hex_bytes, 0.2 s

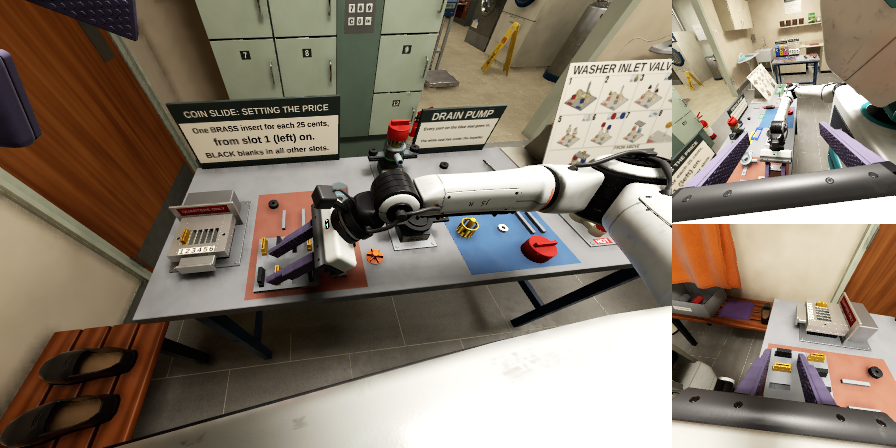R -116 390 208, -78 62 -9, -11 0 99, 48. L -120 25 128, 85 45 27, 31 -3 -95, 128. Base. Head -13 52. Camera 451, 0 78 62, 100 0 0

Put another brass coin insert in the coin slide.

7E07FF8178008008009F3800800800800800800000800800800800800
